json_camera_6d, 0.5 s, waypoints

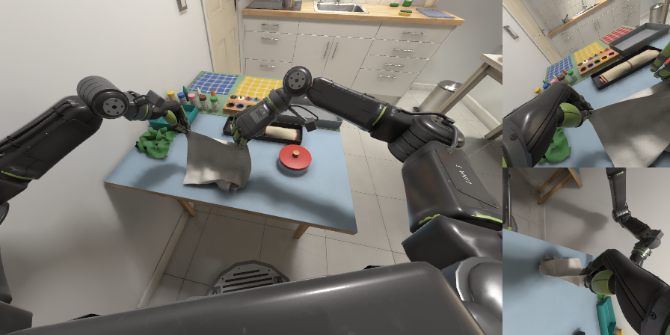R -26 -74 524, -36 38 85, -75 43 -51, 0, tips 13 55 120, 23 54 127, 4 45 125, -13 47 121, -27 49 109. L -213 -120 544, 25 55 79, -22 83 -51, 0, tips 12 -48 123, 22 -51 126, 2 -50 127, -13 -47 122, -28 -49 109. Base. Camera 517, 0 -61 -79
{"right": {"position": [-0.026, -0.074, 0.524], "rotation": [0.556, 0.821, -0.130, -0.749, 0.427, -0.507], "gripper": 0.000, "thumb": [0.013, 0.055, 0.120], "index": [0.023, 0.054, 0.127], "middle": [0.004, 0.045, 0.125], "ring": [-0.013, 0.047, 0.121], "little": [-0.027, 0.049, 0.109]}, "left": {"position": [-0.213, -0.120, 0.544], "rotation": [0.942, 0.044, -0.333, -0.219, 0.832, -0.510], "gripper": 0.000, "thumb": [0.012, -0.048, 0.123], "index": [0.022, -0.051, 0.126], "middle": [0.002, -0.050, 0.127], "ring": [-0.013, -0.047, 0.122], "little": [-0.028, -0.049, 0.109]}, "base": [0.000, 0.000, 0.000]}

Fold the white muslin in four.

{"right": {"position": [-0.018, -0.089, 0.563], "rotation": [0.577, 0.805, -0.136, -0.741, 0.446, -0.502], "gripper": 0.000, "thumb": [0.020, 0.083, 0.101], "index": [0.019, 0.028, 0.114], "middle": [0.005, 0.036, 0.119], "ring": [-0.013, 0.047, 0.121], "little": [-0.027, 0.049, 0.109]}, "left": {"position": [-0.206, -0.133, 0.584], "rotation": [0.939, 0.047, -0.341, -0.219, 0.846, -0.486], "gripper": 0.000, "thumb": [0.020, -0.081, 0.103], "index": [0.018, -0.028, 0.114], "middle": [0.005, -0.038, 0.120], "ring": [-0.013, -0.048, 0.122], "little": [-0.028, -0.049, 0.109]}, "base": [0.000, 0.000, 0.000]}
